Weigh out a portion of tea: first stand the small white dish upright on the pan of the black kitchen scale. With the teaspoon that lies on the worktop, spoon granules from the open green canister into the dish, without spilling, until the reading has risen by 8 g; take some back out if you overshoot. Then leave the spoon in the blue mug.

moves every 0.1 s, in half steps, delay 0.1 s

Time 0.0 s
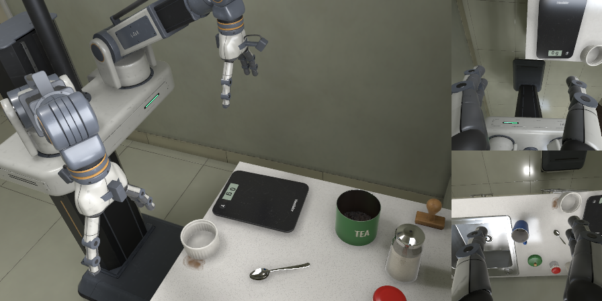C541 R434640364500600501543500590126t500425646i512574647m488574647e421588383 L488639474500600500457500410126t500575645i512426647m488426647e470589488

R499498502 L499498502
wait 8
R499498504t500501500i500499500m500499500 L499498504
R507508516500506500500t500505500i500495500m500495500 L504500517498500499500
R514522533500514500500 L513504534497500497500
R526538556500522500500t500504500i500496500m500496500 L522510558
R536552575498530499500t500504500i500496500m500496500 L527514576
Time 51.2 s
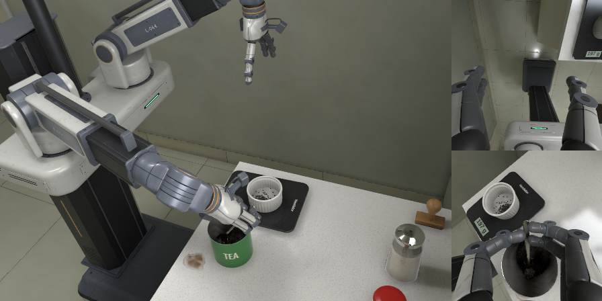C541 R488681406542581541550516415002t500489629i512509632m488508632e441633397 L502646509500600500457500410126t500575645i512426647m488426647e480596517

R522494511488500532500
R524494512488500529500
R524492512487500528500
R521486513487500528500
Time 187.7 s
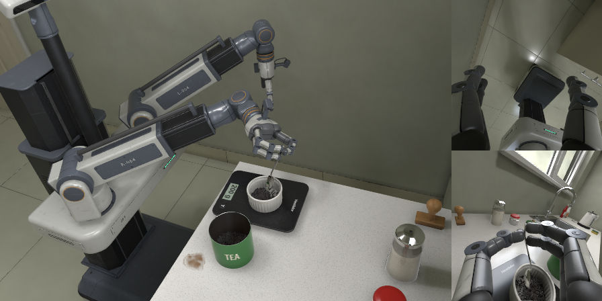C541 R510667435537499407413464466000t500490629i512506630m488506631e463673488 L508712568500600500504500400126t500575645i512426647m488426647e485661564

R495460493501504498500
R490440487503508497500
R485428477503512497500
R475434458503516497500
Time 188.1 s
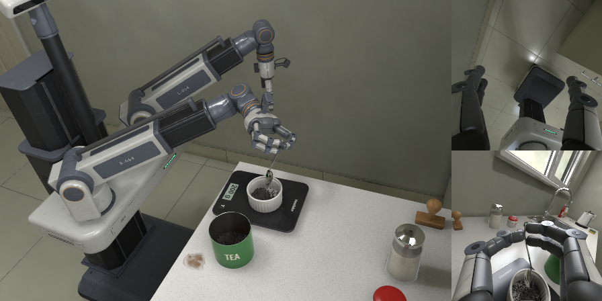C541 R509660434534500406412465468000t500490629i512506630m488506631e465667487 L508712568500600500504500400126t500575645i512426647m488426647e485661564

R464452440503518497500
R452472424504518495500
R442484414504518495500
R439490408501518496500
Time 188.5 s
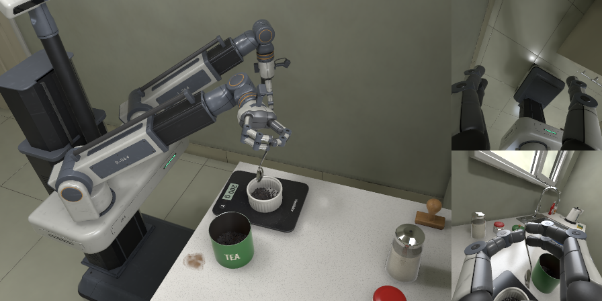C541 R502649422522502403408468478000t500490629i512506630m488506631e465657479 L508712568500600500504500400126t500575645i512426647m488426647e485661564

R442494414501518496500
R452508427503516497500
R462522446503512497500
R478544468501506496500
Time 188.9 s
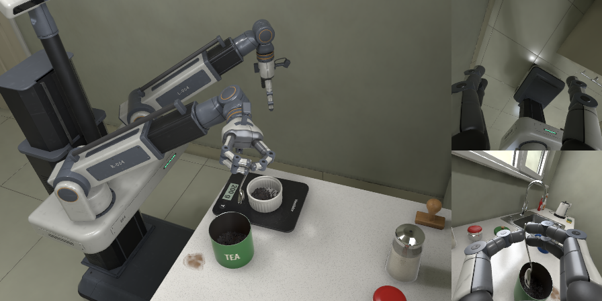C541 R490649404510503401405471490000t500490629i512506630m488506631e461657466 L508711568500600500504500400126t500575645i512426647m488426647e485661564

R489564485500504494500t500504498i500497499m500497498
R497580495501502493500
R498584499502500494500
R500574500
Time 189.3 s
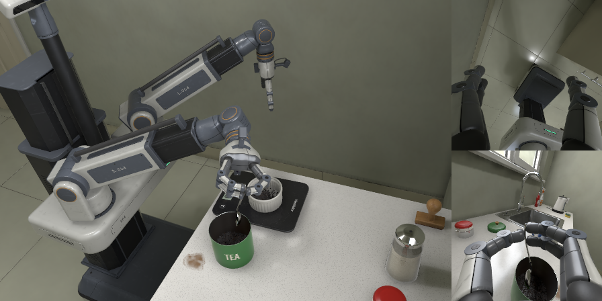C541 R487662399507503400403475493000t500490629i512506630m488506631e459668462 L508712568500600500504500400126t500575645i512426647m488426647e485661564

R500560500
R501542498502500504500
R501526496502500510500
R501516490502502520500
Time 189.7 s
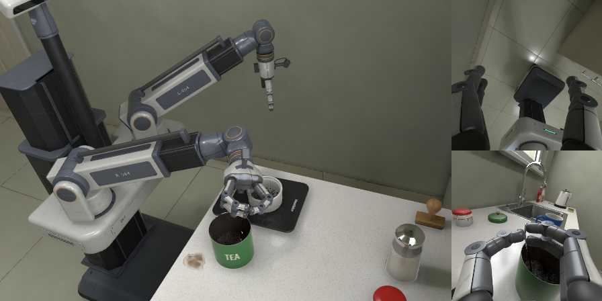C541 R488676399507503400403475493000t500490629i512506631m488506631e459679462 L508712568500600500504500400126t500575645i512426647m488426647e485661564

R499510486503502527500
R492506482506502521500
R480502480507502511500
R472498481506502502500
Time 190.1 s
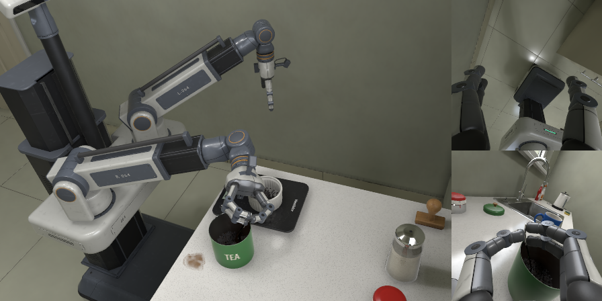C541 R487679396505507400408461493000t500490629i512506631m488506630e460680460 L508712568500600500504500400126t500575645i512426647m488426647e485661564

R466496481505502497500
R467496483507502492500
R470496485507502492500
R475496486505502494500
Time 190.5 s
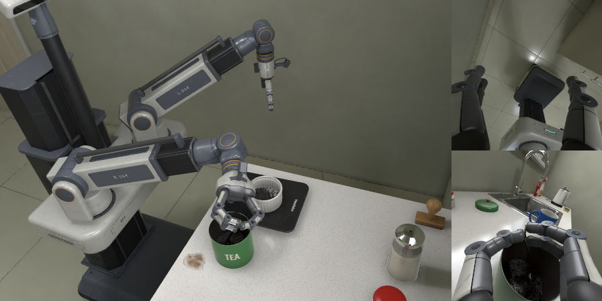C541 R481680392503511401408462493000t500490629i512506631m488506630e454678457 L508712568500600500504500400126t500575645i512426647m488426647e485661564

R478496489
R487498494
R494498498501500498500
hold
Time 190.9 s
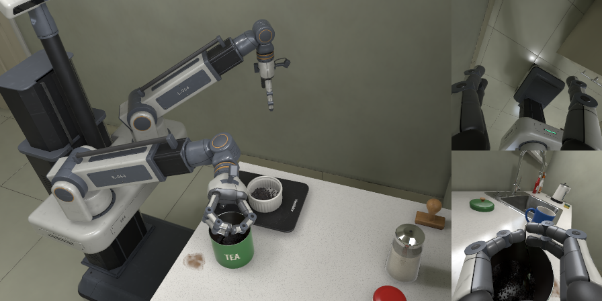C541 R477679390503513401407465492000t500490629i512506631m488506630e451677455 L508711568500600500504500400126t500575645i512426647m488426647e485661564

hold
hold
hold
hold
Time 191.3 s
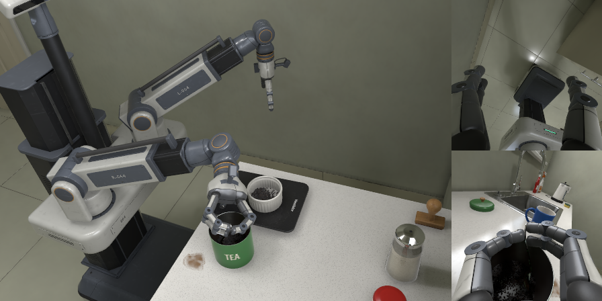C541 R477679390503514401407465492000t500490629i512506631m488506630e451677455 L508712568500600500504500400126t500575645i512426647m488426647e485661564

hold
hold
hold
hold
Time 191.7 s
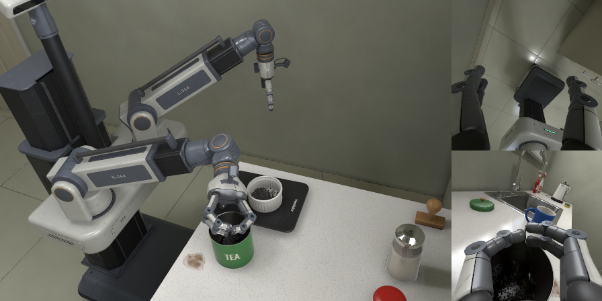C541 R477679390503514401407465492000t500490629i512506631m488506630e451677455 L508712568500600500504500400126t500575645i512426647m488426647e485661564

hold
hold
hold
hold
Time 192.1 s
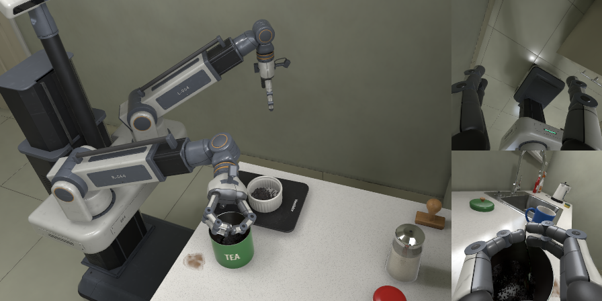C541 R477679390503514401407465492000t500490629i512506631m488506630e451677455 L508712568500600500504500400126t500575645i512426647m488426647e485661564

hold
hold
hold
hold
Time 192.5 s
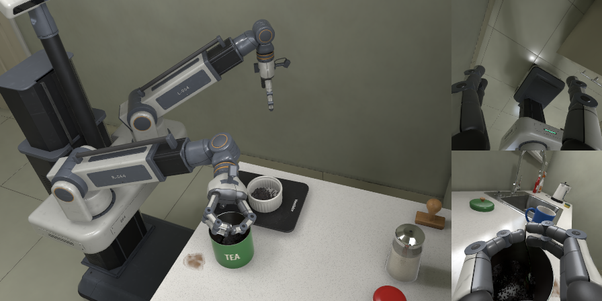C541 R477679390503514401407465492000t500490629i512506631m488506630e451677455 L508712568500600500504500400126t500575645i512426647m488426647e485661564

hold
hold
hold
hold
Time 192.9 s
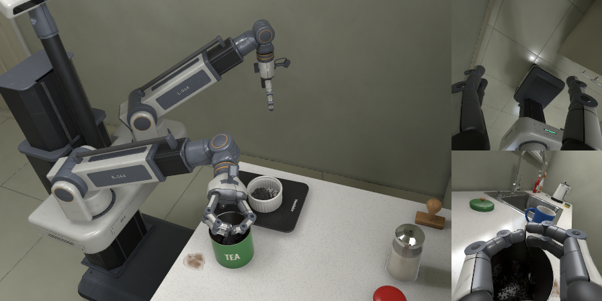C541 R477679390503514401407465492000t500490629i512506631m488506630e451677455 L508712568500600500504500400126t500575645i512426647m488426647e485661564

hold
hold
hold
hold
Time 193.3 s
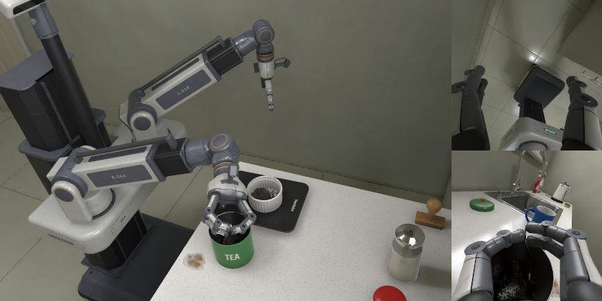C541 R477679390503514401407465492000t500490629i512506631m488506630e451677455 L508712568500600500504500400126t500575645i512426647m488426647e485661564

hold
hold
hold
hold
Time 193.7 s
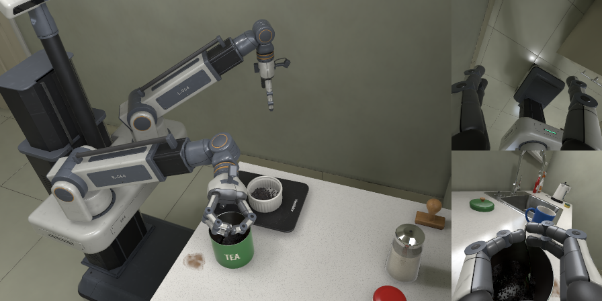C541 R477679390503514401407465492000t500490629i512506631m488506630e451677455 L508712568500600500504500400126t500575645i512426647m488426647e485661564

hold
hold
hold
hold
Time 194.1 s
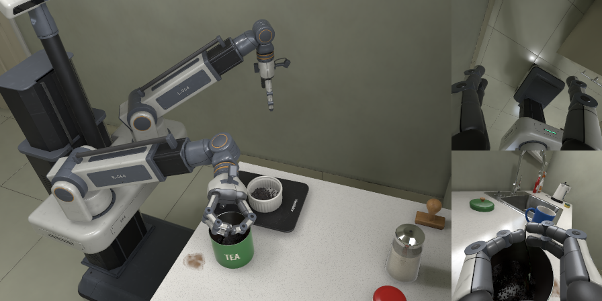C541 R477679390503514401407465492000t500490629i512506631m488506630e451677455 L508712568500600500504500400126t500575645i512426647m488426647e485661564

hold
hold
hold
hold
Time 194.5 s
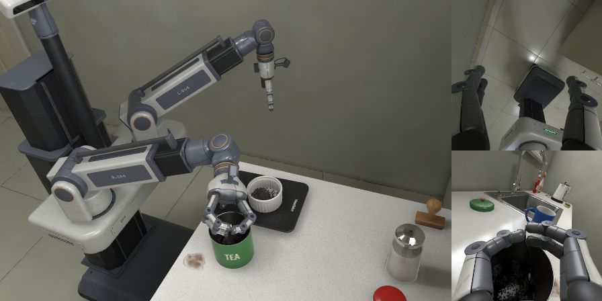C541 R477679390503514401407465492000t500490629i512506631m488506630e451677455 L508712568500600500504500400126t500575645i512426647m488426647e485661564

hold
hold
hold
hold
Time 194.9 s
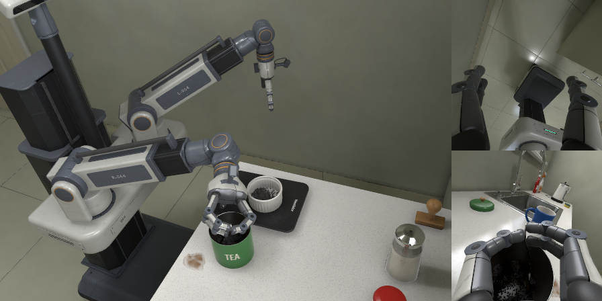C541 R477679390503514401407465492000t500490629i512506631m488506630e451677455 L508712568500600500504500400126t500575645i512426647m488426647e485661564

hold
hold
Ri500496497m500498499
hold
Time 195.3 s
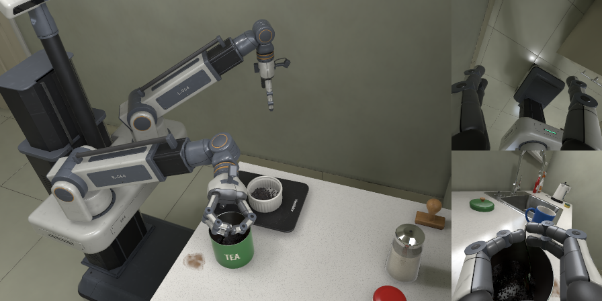C541 R477679390503514401407465492000t500490629i512506631m488506630e451677455 L508712568500600500504500400126t500575645i512426647m488426647e485661564

hold
hold
hold
hold
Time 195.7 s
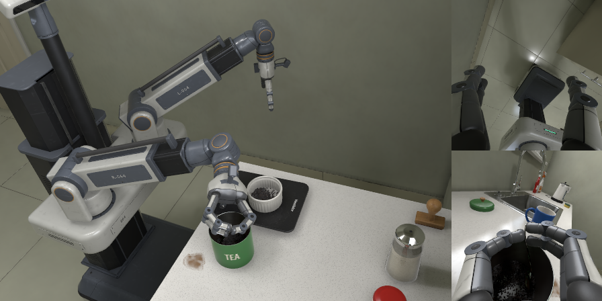C541 R477679390503514401407465492000t500490629i512506630m488506631e451677455 L508712568500600500504500400126t500575645i512426647m488426647e485661564

hold
hold
hold
hold
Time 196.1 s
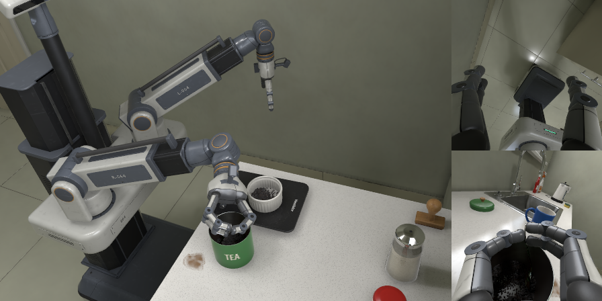C541 R477679390503514401407465492000t500490629i512506630m488506631e451677455 L508712568500600500504500400126t500575645i512426647m488426647e485661564

hold
hold
hold
hold
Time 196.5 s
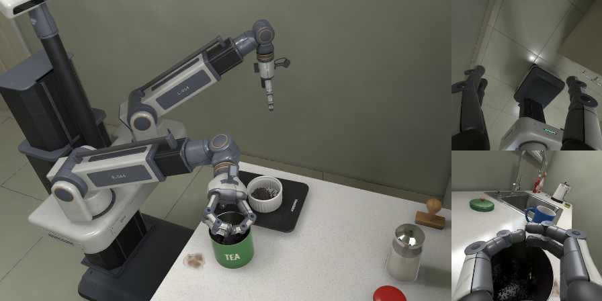C541 R477679390503514401407465492000t500490629i512506630m488506631e451677455 L508712568500600500504500400126t500575645i512426647m488426647e485661564

hold
hold
hold
hold
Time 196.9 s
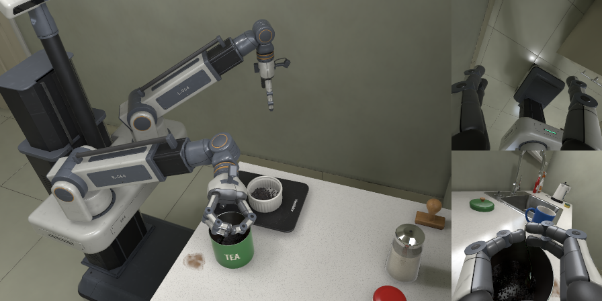C541 R477679390503514401407465492000t500490629i512506630m488506631e451677455 L508712568500600500504500400126t500575645i512426647m488426647e485661564

hold
hold
hold
hold
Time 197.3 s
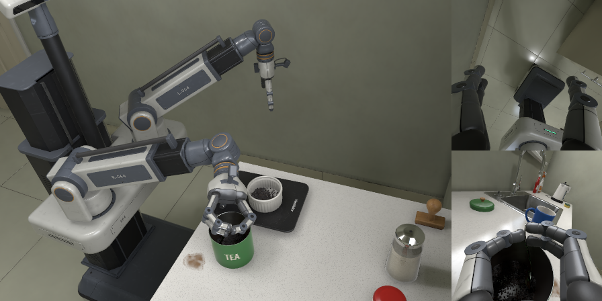C541 R477679390503514401407465492000t500490629i512506630m488506631e451677455 L508712568500600500504500400126t500575645i512426647m488426647e485661564

hold
hold
hold
Ri500497499m500497498
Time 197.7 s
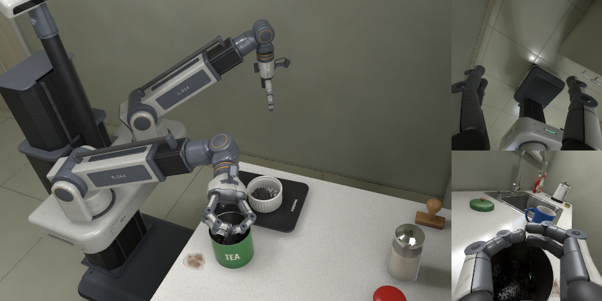C541 R477679390503514401407465492000t500490629i512506630m488506631e451677455 L508712568500600500504500400126t500575645i512426647m488426647e485661564

hold
hold
hold
hold
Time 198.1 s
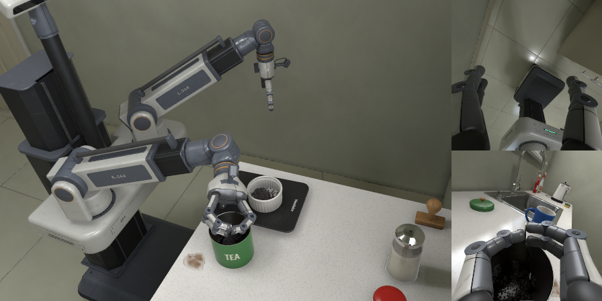C541 R477679390503514401407465492000t500490629i512506631m488506631e451677455 L508712568500600500504500400126t500575645i512426647m488426647e485661564

hold
hold
hold
hold
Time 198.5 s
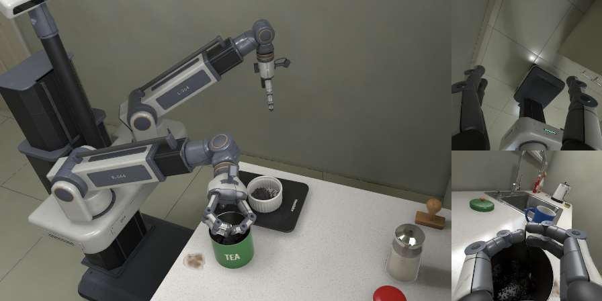C541 R477679390503514401407465492000t500490629i512506631m488506631e451677455 L508712568500600500504500400126t500575645i512426647m488426647e485661564

hold
hold
hold
hold
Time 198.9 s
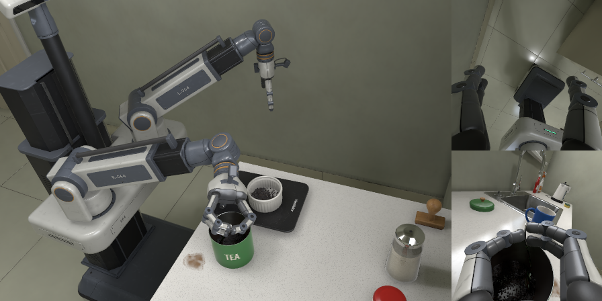C541 R477679390503514401407465492000t500490629i512506631m488506631e451677455 L508712568500600500504500400126t500575645i512426647m488426647e485661564

hold
hold
hold
hold
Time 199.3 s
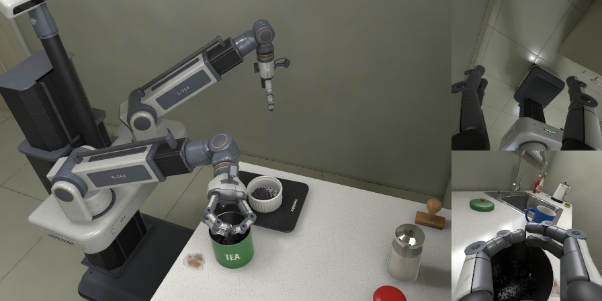C541 R477679390503514401407465492000t500490629i512506631m488506631e451677455 L508712568500600500504500400126t500575645i512426647m488426647e485661564

hold
hold
hold
hold
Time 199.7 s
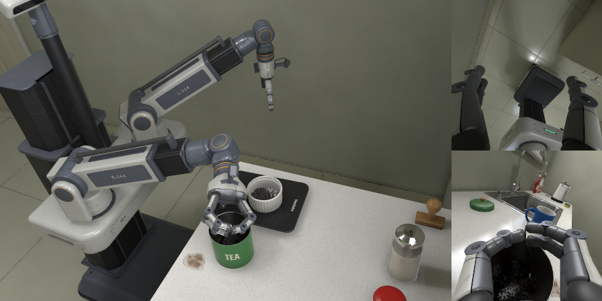C541 R477679390503514401407465492000t500490629i512506631m488506631e451677455 L508712568500600500504500400126t500575645i512426647m488426647e485661564

hold
hold
hold
hold
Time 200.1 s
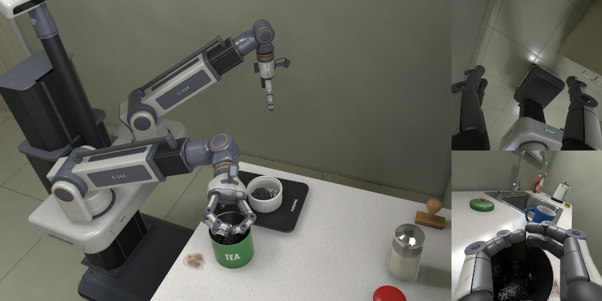C541 R477679390503514401407465492000t500490629i512506631m488506631e451677455 L508712568500600500504500400126t500575645i512426647m488426647e485661564

hold
hold
hold
R500494500499500504500
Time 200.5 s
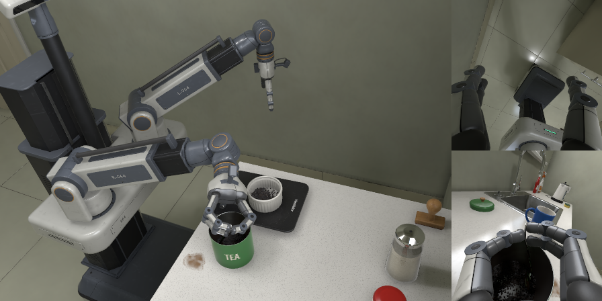C541 R477679390503514401407465492000t500490629i512506631m488506631e451677455 L508712568500600500504500400126t500575645i512426647m488426647e485661564

R500492500498500509500
R509494502498500514500
R519496503497500521500
R526498504497500529500
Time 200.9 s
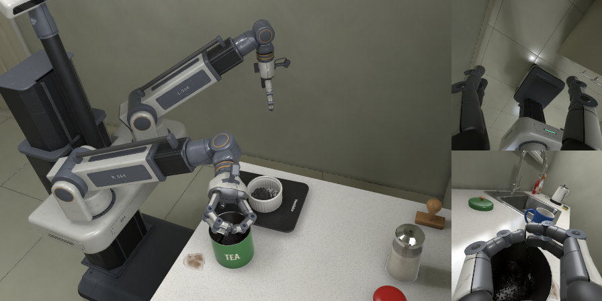C541 R478679390502513401409459493000t500490629i512506631m488506630e452676455 L508711568500600500504500400126t500575645i512426647m488426647e485661564

R527500502495500533500
R527504502497500534500
R527508502497500534500
R524510502495500533500
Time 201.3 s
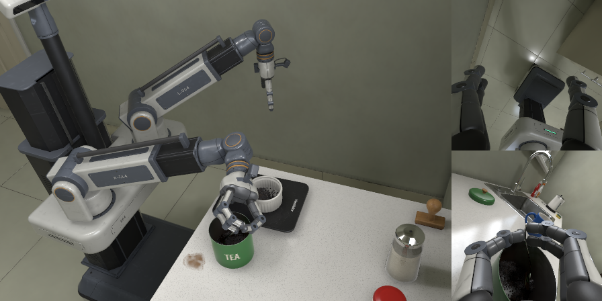C541 R484679391499511401421439494000t500490629i512506631m488506630e460678455 L508712568500600500504500400126t500575645i512426647m488426647e485661564

R521510503495500533500
R519502503497500531500
R519496503497500529500
R516494503498500527500
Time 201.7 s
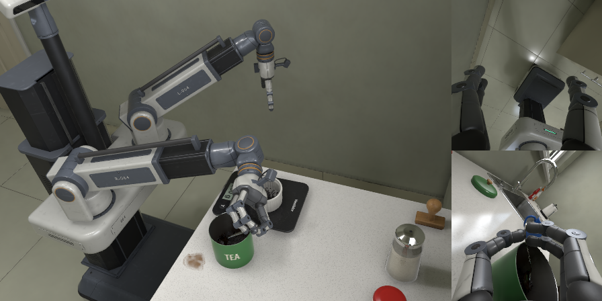C541 R489681391497507400438421496000t500490629i512506631m488506630e466681456 L508712568500600500504500400126t500575645i512426647m488426647e485661564

R514492502498500527500
R516490503495500527500
R519488503494500529500
R519486503494500529500
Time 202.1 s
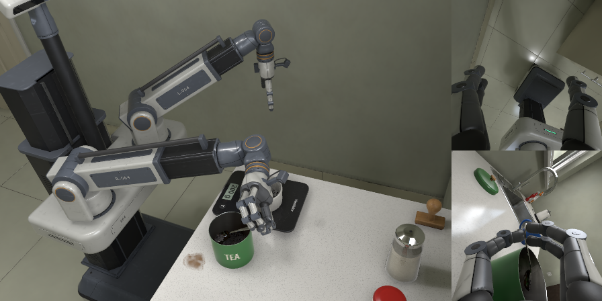C541 R493680392496504400456410498000t500490629i512506631m488506630e471681456 L508712568500600500504500400126t500575645i512426647m488426647e485661564

R516484503494500526500
R513478506493498523500
R512470508493496520500i500496497m500498499
R510468513493494518500
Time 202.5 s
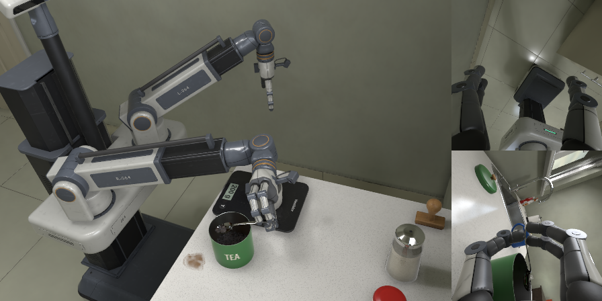C541 R497677393496498400475403503000t500490629i512506631m488506630e475681457 L508712568500600500504500400126t500575645i512426647m488426647e485661564

R510472519493492515500
R518482534494492510500
R528492550496492505500
R538500564499490502500
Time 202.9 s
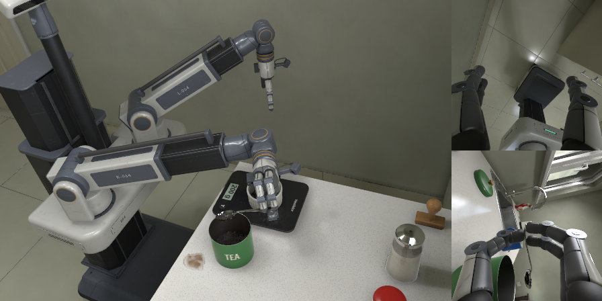C541 R500671397501494400486401506000t500490629i512506630m488506631e475679460 L508711568500600500504500400126t500575645i512426647m488426647e485661564

R543502573500488500500
R546502579500488500500
R547502580500488500500
R546502579500488500500
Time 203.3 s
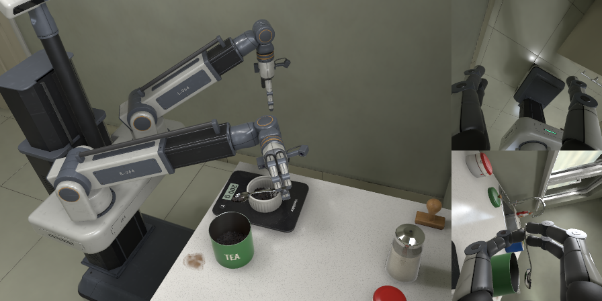C541 R510672412509493401486401506000t500490629i512506630m488506631e479680473 L508712568500600500504500400126t500575645i512426647m488426647e485661564

R544502577500488497500
R541504572500488497500
R538506564500488497500
R526510546501492493500
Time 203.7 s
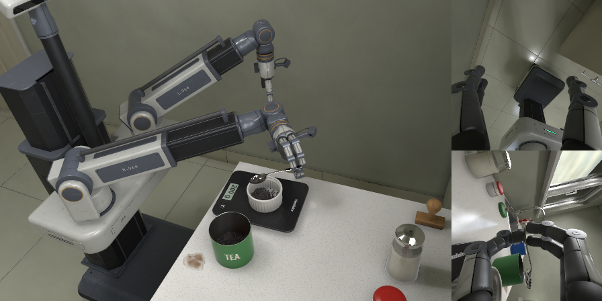C541 R520673429518493402484401505000t500490629i512506630m488506631e484681486 L508712568500600500504500400126t500575645i512426647m488426647e485661564

R512512529502496489500
R501514511504498483500
R495512503507498477500
R489504498508498470500
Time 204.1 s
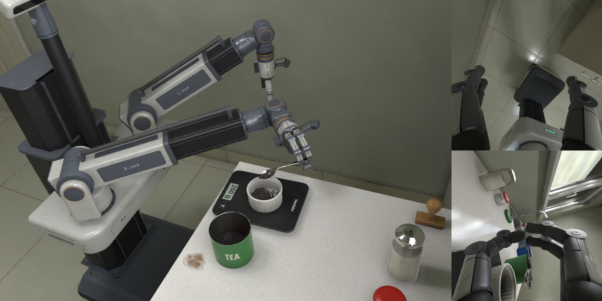C541 R524676436521492403476403502000t500490629i512506630m488506631e486683492 L508712568500600500504500400126t500575645i512426647m488426647e485661564

R484494497508498462500
R480484496511500459500
R478480495512500458500
R475476495514498456500
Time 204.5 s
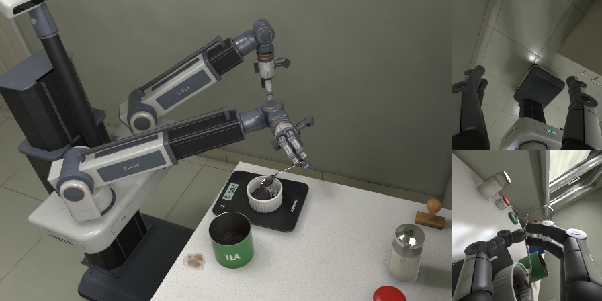C541 R521676436520493402452413496000t500490629i512506630m488506631e484683492 L508712568500600500504500400126t500575645i512426647m488426647e485661564

R472472492512498455500
R471472491512500455500
R470472492512500455500
R470476492512498458500
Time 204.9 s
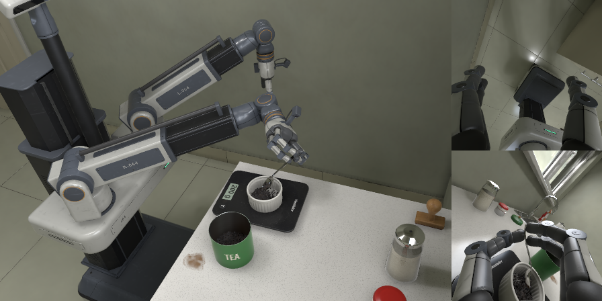C541 R516671435519496402426434488000t500490629i512506630m488506631e480677490 L508712568500600500504500400126t500575645i512426647m488426647e485661564

R470482492511498462500i500497499m500497498
R475488492506500471500
R482492493504500480500
R490494497503500490500
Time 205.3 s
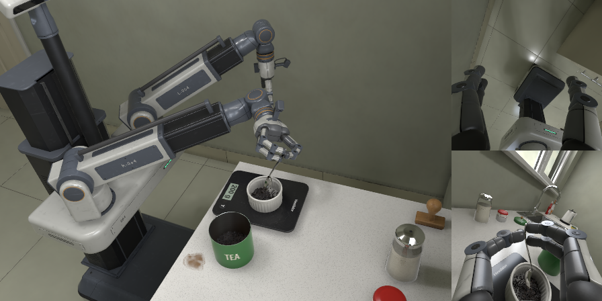C541 R510667433519498402411458483000t500490629i512506631m488506631e474674489 L508712568500600500504500400126t500575645i512426647m488426647e485661564

hold
hold
hold
R495478496500498497500
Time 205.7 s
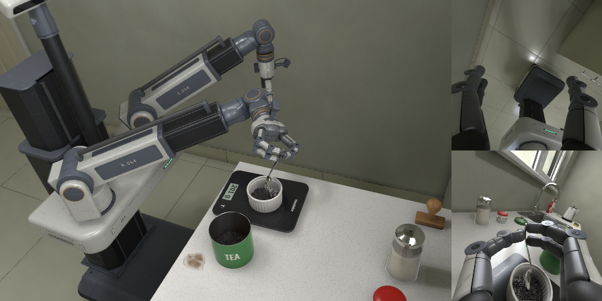C541 R509667433519498402409462483000t500490629i512506631m488506630e473673489 L508712568500600500504500400126t500575645i512426647m488426647e485661564

R491458492501496496500
R486438488502494494500
R483428480502492494500
R475434465502490494500
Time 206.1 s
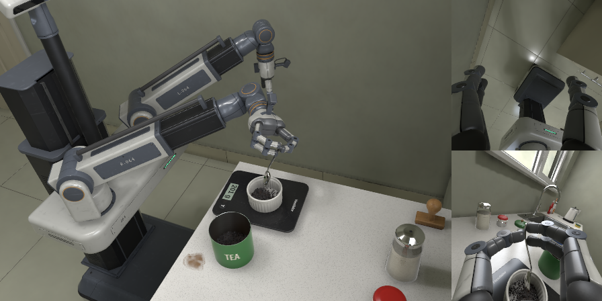C541 R508659432522499402409465480000t500490629i512506631m488506630e470667488 L508712568500600500504500400126t500575645i512426647m488426647e485661564

R466450447504490493500
R455468427505490491500
R449482412505488491500
R444490405504488493500
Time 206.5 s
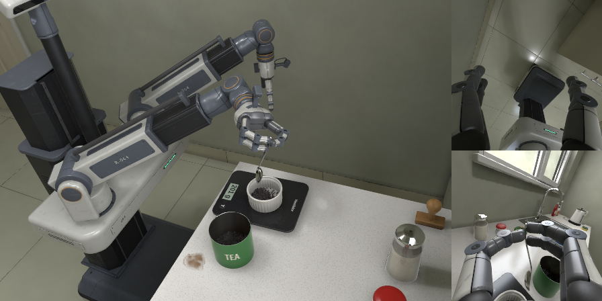C541 R502649421529501404409471472000t500490629i512506631m488506630e461658478 L508712568500600499504499400126t500575645i512426647m488426647e485661564

R447494408505490494500
R456504423505492494500
R466518442504492493500
R479540463502494494500
